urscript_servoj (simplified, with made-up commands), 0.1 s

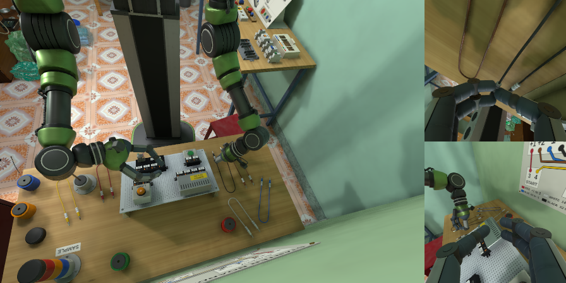R joints -7 11 65 70 -105 -6, 501 52 248, 25 91 -34, 96 -26 0, 16, tips 0 -17 145, 12 16 146, -12 16 146. L joints 26 4 61 32 -80 101, 351 307 33, -42 -6 -90, 58 -79 -22, 0, tips 0 8 130, 12 -8 131, -12 -5 130. Torso joints 839. Base. Camera 733 119 801, -49 16 -86, 9 99 13
right: servoj([-0.1197, 0.1971, 1.1418, 1.2198, -1.8274, -0.0964])
right: rq_move(223)
right: set_thumb([0.000, -0.017, 0.145])
right: set_index([0.012, 0.016, 0.146])
right: set_middle([-0.012, 0.016, 0.146])
left: servoj([0.4484, 0.0707, 1.0636, 0.5543, -1.3948, 1.7609])
left: rq_move(255)
left: set_thumb([0.000, 0.008, 0.130])
left: set_index([0.012, -0.008, 0.131])
left: set_middle([-0.012, -0.005, 0.130])
set_torso([0.839])
set_base([0.000, 0.000, 0.0000])

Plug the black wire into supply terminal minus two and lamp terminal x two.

right: set_index([0.012, 0.016, 0.147])
right: set_middle([-0.012, 0.016, 0.147])
left: servoj([0.4473, 0.0487, 1.1205, 0.5535, -1.4195, 1.7666])
left: set_thumb([0.000, 0.006, 0.129])
left: set_index([0.012, -0.005, 0.129])
set_base([0.000, 0.000, 0.0001])
